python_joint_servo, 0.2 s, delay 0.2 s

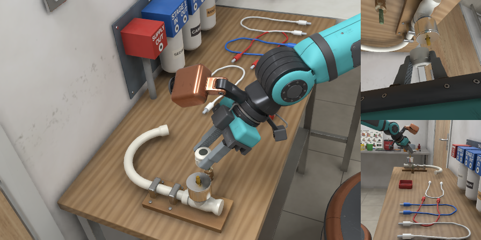R joints -49 -14 121 -1 27 2, 455 452 151, 48 54 -70, -75 66 0, 34. Camera 104 885 755, 50 -55 -67, -80 -59 -11
arm.servo_j([-0.859, -0.243, 2.116, -0.025, 0.468, 0.030])
arm.gripper.move(0.034)

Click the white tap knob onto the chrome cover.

arm.servo_j([-0.891, -0.205, 2.093, -0.017, 0.454, 0.019])
arm.gripper.move(0.001)
